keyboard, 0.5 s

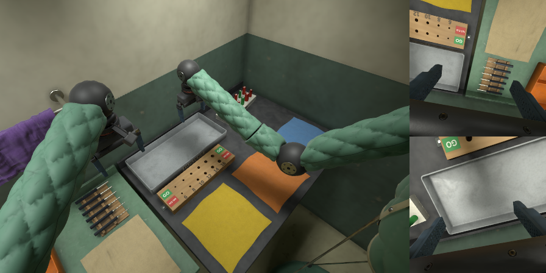R -80 640 742, 0 100 -1, -75 0 -66, 110. L -253 488 374, 0 100 0, -71 0 -70, 110. Base. Camera 854, -3 73 68, 100 4 0

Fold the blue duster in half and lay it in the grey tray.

R> d77 f50 w42 k1 e14 j2
